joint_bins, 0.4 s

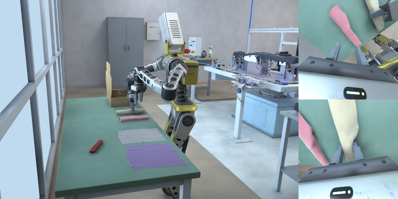R joints 65 17 -87 103 -111 79 -104, 347 39 27, -3 21 -98, 16 -97 -21, 30. L joints 44 64 -41 135 85 -98 21, 315 214 142, 2 -18 -98, -65 -75 12, 46. Torso joints 453. Base. Camera 424 1893 580, -10 -96 -25, -99 10 2

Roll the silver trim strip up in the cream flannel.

135 115 118 119 125 146 136 54 128 128 128 128 128 128 128 107 128 128 128 128
